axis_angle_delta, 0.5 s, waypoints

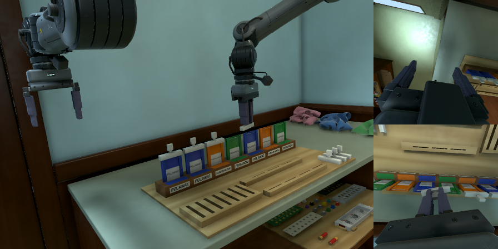R 405 -280 164, 0 0 -100, -24 97 0, 16. L 526 277 259, 0 0 -100, 0 -100 0, 94. Base. Camera -225 380 349, 82 -54 -20, -56 -82 -9

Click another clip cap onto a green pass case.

right position: 2.0 4.7 -0.9; rotation: -0.01 0.01 -1.00 13.5; gripper: 0.0
left position: 0.0 0.0 0.0
base: 0.0 0.0 0.0
